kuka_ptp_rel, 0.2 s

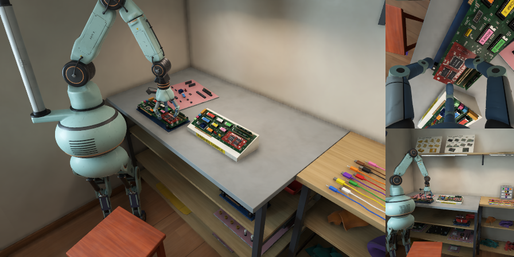R joints 94 31 128 20 23 -58, -48 -382 73, 1 1 -100, 58 -82 0, 69, tips 0 -45 147, 36 21 146, -36 21 146. Torso joints 281. Base. Camera -1304 -469 805, 83 -2 -55, -7 -100 -6

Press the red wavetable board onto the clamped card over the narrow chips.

PTP_REL {A1 0.94, A2 -0.52, A3 1.85, A4 0.95, A5 -1.14, A6 -1.99}
GRIP(84.0)
SET_thumb({thumb_x 0.0, thumb_y -1.8, thumb_z -0.1})
SET_index({index_x 3.2, index_y 1.6, index_z -0.1})
SET_middle({middle_x -2.4, middle_y 1.5, middle_z -0.1})
